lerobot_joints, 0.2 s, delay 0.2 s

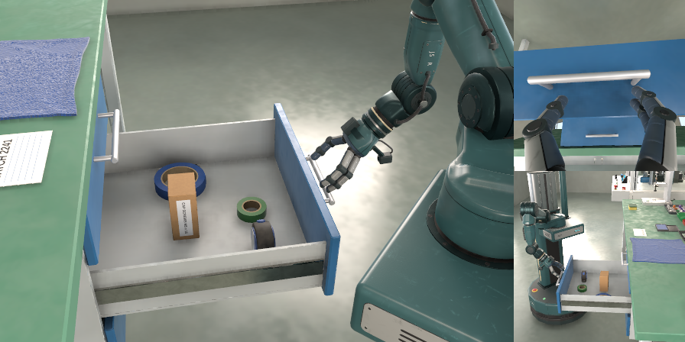R joints 74 -29 55 122 89 45 94, 396 -208 112, 52 49 -70, -69 73 0, 84, tips 0 -50 122, 10 48 123, -10 48 123. Torso joints 500. Camera 7 592 751, 46 -67 -59, -82 -57 0
{"j1.pos": 74.0, "j2.pos": -28.6, "j3.pos": 54.7, "j4.pos": 122.5, "j5.pos": 88.7, "j6.pos": 45.2, "j7.pos": 93.8, "grip.pos": 79, "thumb_x.pos": 0.0, "thumb_y.pos": -49.8, "thumb_z.pos": 122.0, "index_x.pos": 9.7, "index_y.pos": 48.5, "index_z.pos": 123.5, "middle_x.pos": -9.7, "middle_y.pos": 48.4, "middle_z.pos": 123.5, "t1.pos": 499.5}

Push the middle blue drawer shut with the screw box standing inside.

{"j1.pos": 71.7, "j2.pos": -36.4, "j3.pos": 54.6, "j4.pos": 122.3, "j5.pos": 98.5, "j6.pos": 44.6, "j7.pos": 94.0, "grip.pos": 79, "thumb_x.pos": 0.0, "thumb_y.pos": -49.8, "thumb_z.pos": 122.0, "index_x.pos": 9.7, "index_y.pos": 48.8, "index_z.pos": 123.5, "middle_x.pos": -9.7, "middle_y.pos": 48.7, "middle_z.pos": 123.5, "t1.pos": 500.1}
